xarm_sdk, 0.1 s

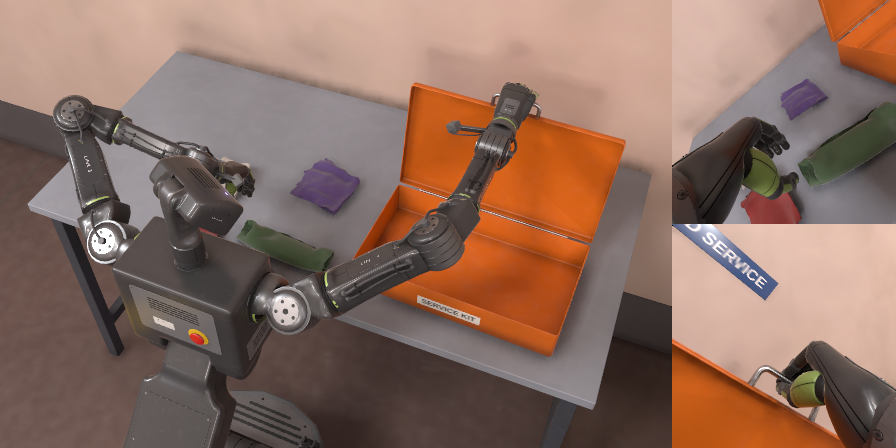R 717 -469 407, 81 -1 -59, 59 -3 81, 0, tips 14 45 123, 17 53 126, 5 48 123, -12 47 120, -27 58 109. L 379 107 161, 0 -7 -100, -99 11 0, 36, tips 15 -22 124, 21 -73 126, 4 -72 125, -13 -73 121, -27 -75 109. Base. Camera -754 -702 1562, 61 29 -74, 41 -91 -2
right.set_servo_cartesian([717.3, -469.4, 407.2, 126.2, -0.9, 88.4])
right.set_gripper_position(0)
right.move_thumb(14.0, 45.0, 123.1)
right.move_index(17.0, 52.9, 125.6)
right.move_middle(4.6, 47.7, 122.9)
right.move_ring(-11.6, 47.1, 120.3)
right.move_little(-26.8, 57.7, 109.3)
left.set_servo_cartesian([378.6, 107.2, 160.9, -179.8, -3.8, -96.5])
left.set_gripper_position(318)
left.move_thumb(15.1, -21.7, 124.2)
left.move_index(21.1, -72.6, 125.5)
left.move_middle(4.1, -72.4, 125.1)
left.move_ring(-12.6, -73.1, 121.2)
left.move_little(-27.4, -74.9, 109.0)
base.move(0.0, 0.0, 0.0)

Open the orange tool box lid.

right.set_servo_cartesian([728.9, -469.9, 404.9, 125.8, -0.6, 88.5])
right.move_thumb(18.9, 72.0, 108.6)
right.move_index(19.5, 34.9, 117.5)
right.move_middle(4.2, 44.6, 121.6)
right.move_ring(-11.6, 46.9, 120.2)
right.move_little(-26.6, 56.7, 109.0)
left.set_servo_cartesian([378.6, 106.9, 160.8, -179.7, -3.8, -96.5])
left.move_thumb(15.3, -20.9, 125.0)
left.move_index(21.0, -72.3, 125.3)
left.move_middle(4.1, -72.5, 125.0)
left.move_little(-28.0, -75.0, 109.6)
